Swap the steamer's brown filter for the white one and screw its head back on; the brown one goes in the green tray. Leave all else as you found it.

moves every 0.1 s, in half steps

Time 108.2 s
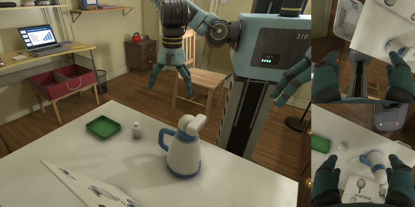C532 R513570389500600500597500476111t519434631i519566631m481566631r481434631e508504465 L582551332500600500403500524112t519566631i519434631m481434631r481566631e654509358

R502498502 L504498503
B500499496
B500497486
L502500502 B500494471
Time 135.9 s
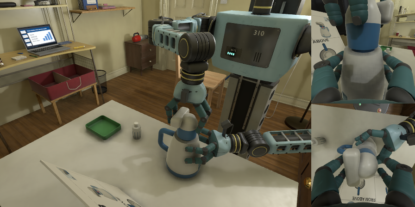C532 R524586361499600500587501450069t518458631i519543631m481543631r481456631e505535435 L526608360400500500500501600070t519542631i519456631m481444631r481556631e657595364

Ri500495500m500495500r500499500
Rm500495500
Ri500495500m500495500
R502498500500490500500i500495500m500495500
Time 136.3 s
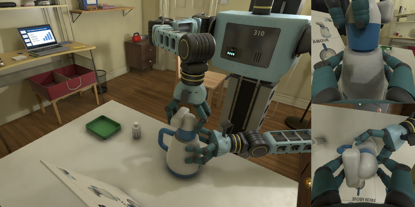C532 R524586361499600500587501450067t518456631i519539631m481538631r481455631e505535435 L527608360400500500500501600070t519542631i519457631m481444631r481556631e657595364

R502498500500476500500i500495500m500495500
R500498498500454500500i500495500m500495500
R500498498500430500500t500501500i500498500m500498500r500502500
R500498498500410500500t500512499i500483497m500483497r500519499
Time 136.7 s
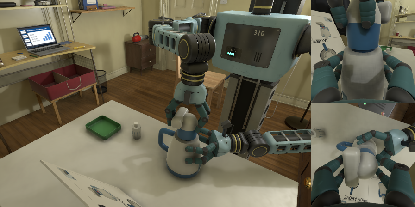C532 R524586360499600500595501469064t518456631i519536631m481535631r481454631e506535435 L527608360400500500500501600070t519542631i519457631m481444631r481556631e657595364

R500498498500400500500t500522497i500469491m500469491r500534495
R501498496500394500500t500526495i500461486m500461486r500542490
R501498496498392500500i500461486
R503498496498392500500t500524496
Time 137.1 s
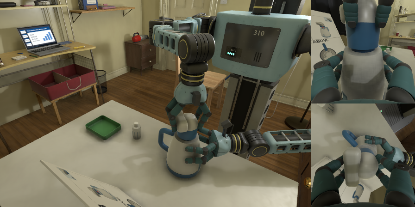C532 R524586360500600500597500526058t518460631i519535631m481534631r481457631e506536434 L527608361400500500500501600070t519542631i519456631m481444631r481556631e657595364

R503498494498392500500
R505498495500392502500
R505498495500390502500
R505498495498390502500
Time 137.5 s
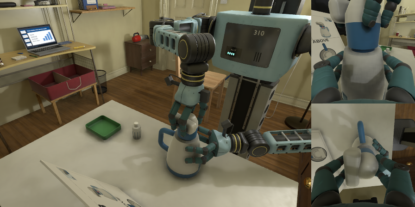C532 R525586359500600500565500576058t518460631i519535631m481534631r481457631e507536434 L527608361400500500500501600070t519542631i519456631m481444631r481556631e657595364

R507498495498390500500 Li499541491m499540498r499464499
R507498497498392500500
R507498497498392500500
R507498497498392500500
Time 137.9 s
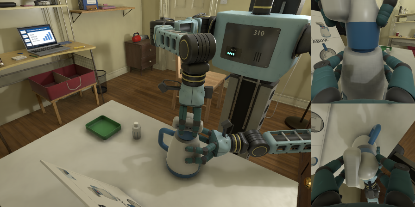C532 R525586359501600500510500600058t518460631i519535631m481534631r481458631e507536433 L527608361400500500500500600070t519542631i519456631m481444631r481556631e657595364

R509498497498392500500
R508498499498392500500
R508498499496390499500
R508498499496392499500
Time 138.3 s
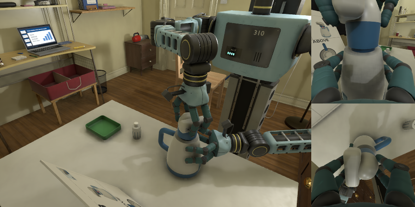C532 R526586359501600501451500587058t518460631i519535631m481534631r481458631e508536433 L527608361400500500500500600070t519542631i519456631m481444631r481556631e657595364

R508498499496396499500
R508498501498410500500
R508498501498428498500
R506494501498454498500
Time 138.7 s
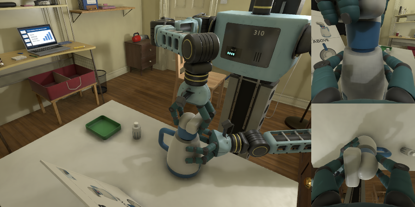C532 R527586360500600501414500551058t518460631i519535631m481534631r481458631e507536433 L527608361400500500500500600070t519542631i519457631m481444631r481556631e657595364

R506490501498476498500
R506484499
R506476499
R506478499
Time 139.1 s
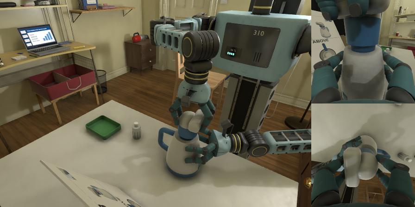C532 R527584360501600501409500542058t518460631i519535631m481534631r481458631e507535433 L527607361400500500500500600070t519542631i519457631m481444631r481556631e657595364

L504500501
hold
R502496502
hold
hold
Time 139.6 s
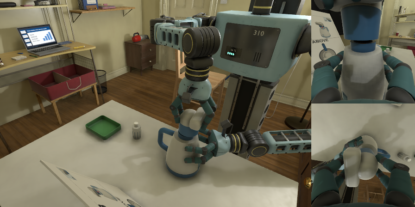C532 R527582359501600500409501542058t518460631i519535631m481534631r481457631e507534433 L526608361400500500500501600070t518542631i519457631m481444631r481556631e657595364

R498470502
R487448504
R454448511500504500500
R420468520500508500500
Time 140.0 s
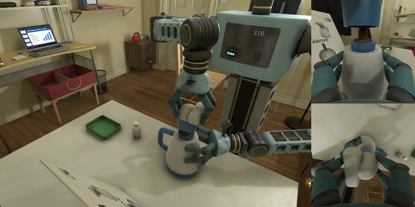C532 R525577360501600500409501542058t518460631i519535631m481534631r481457631e507532434 L526608361400500500500501600070t519542631i519457631m481444631r481556631e657595364

R391490524500512500500
R379506526500512500500
R377514528500512502500
R376518530500512502500
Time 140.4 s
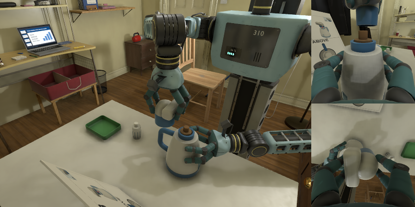C532 R506577363502600500412502548058t518460631i519535631m481534631r481457631e502532439 L526608361400500500500501600070t518542631i519457631m481444631r481556631e657595364

R378526528500512502500
R385536527500512502500
R412564521
R439592515500506502500
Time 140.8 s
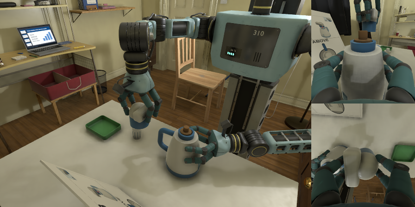C532 R487583367502600500416502554058t518460631i519535631m481534631r481457631e500534442 L526608361400500500500501600070t518542631i519457631m481444631r481556631e657595364

R466614509
R481624507
R491626505
R497624504
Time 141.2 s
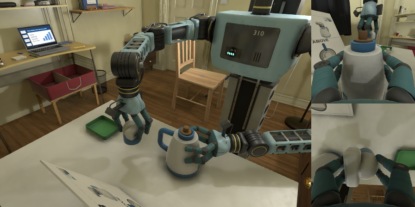C532 R482602368502600500416501555058t518460631i519535631m481534631r481457631e500543442 L526608361400500500500501600070t518542631i519457631m481444631r481556631e657595364

R502610502
R504590503
R504566501
R504546503t500518498i500470491m500470491r500530495
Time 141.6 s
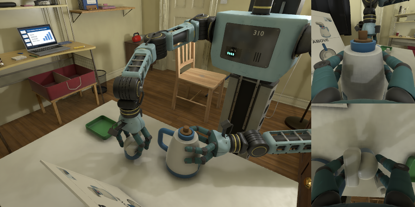C532 R482618368502600500416501555058t518460631i519535631m481534631r481457631e502550441 L526608360400500500500501600070t518542631i519457631m481444631r481556631e657595364

R502526500t500506500i500489499m500490499r500510500 Lt500473497i499541491m499539498r499464499
R504512503t500499500i500501500m500501500r500499500
Rt500497500i500503500m500503500r500497500
Rt500495500i500505500m500505500r500495500
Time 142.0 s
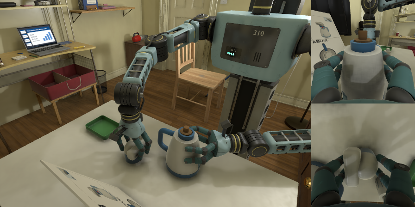C532 R482622368501600500416501555063t518458631i519537631m481536631r481455631e503552440 L526608360400500500500501600070t518542631i519457631m481444631r481556631e657595364

Rt500489500i500516500m500517500r500489500
Rt500491500
Rt500496500i500510500m500511500r500497500
Ri500503499m500503499r500502499
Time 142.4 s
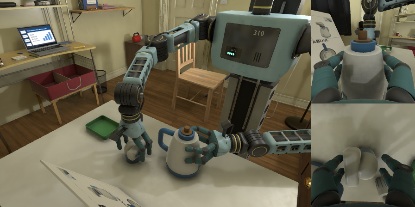C532 R482622368501600500416501555085t518448631i519550631m481550632r481446631e503552440 L526608360400500500500501600070t518542631i519456631m481444631r481556631e657595364

R504482503r500504500
R504456503
R506424501t500513500i500489500m500490500r500510500
R508396501i500487500m500488500r500512500
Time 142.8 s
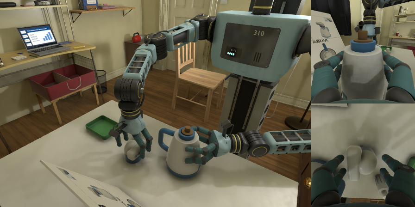C532 R482616368501600500416501555081t518452631i519549631m481549631r481451631e501549441 L527608360400500500500501600070t518542631i519456631m481444631r481556631e657595364

R512378502t500512500i500487500m500488500r500512500
R516370502t500512500i500488500m500488500r500512500
R530374500500500502500t500512500i500488500m500488500r500512500
R551384497t500512500i500488500m500488500r500512500
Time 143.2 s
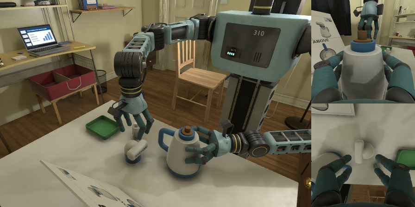C532 R484597368501600499416501555049t518468631i519534631m481534631r481465631e499541443 L527608360400500500500501600070t518542631i519456631m481444631r481555631e657595364

R576408495t500505500i500490500m500489500r500511500
R600438493t500504500i500495500m500495500r500505500
R619464491t500501500i500499500m500499500r500501500
R629480491t500507499i500491498m500492498r500508498
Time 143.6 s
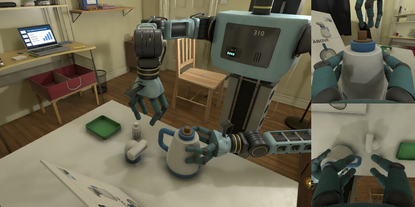C532 R498585367499600499416500555034t518475631i519525631m481525631r481474631e499535444 L527608360400500500500501600070t518542631i519456631m481444631r481555631e657595364

R633488491t500501500i500499500m500499500r500501500
R633492491t500506499i500490498m500490498r500510498
R623492492t500498501i500502501m500501501r500499501
R604494493
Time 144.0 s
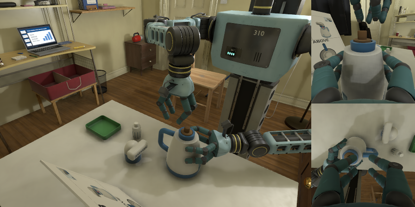C532 R519583365499600499416500555023t518479631i519519630m481519630r481480630e501535440 L527608360400500500500501600070t518542631i519456631m481444631r481555631e657595364

R576496495m500504501
R545498499t500499500r500498500
hold
hold
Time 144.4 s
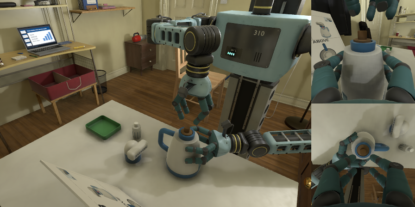C532 R528582364500600500416500555030t518477631i519523631m481523631r481477631e504535437 L527608360400500500500501600070t518542631i519456631m481444631r481555631e657595364

hold
R502498502
R502502502
R500518500
